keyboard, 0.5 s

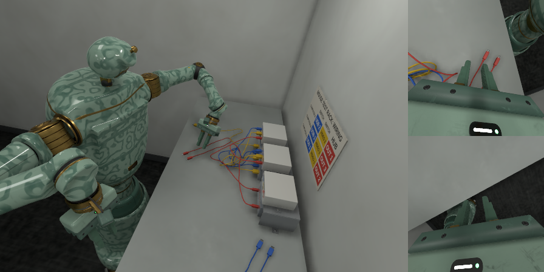R -203 541 287, 15 98 -8, -46 0 -89, 30. L 39 709 860, -32 87 -39, -77 0 63, 26. Base. Camera 793, 4 60 80, 100 -7 0

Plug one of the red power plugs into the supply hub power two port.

L> a42 f30 s8 e14
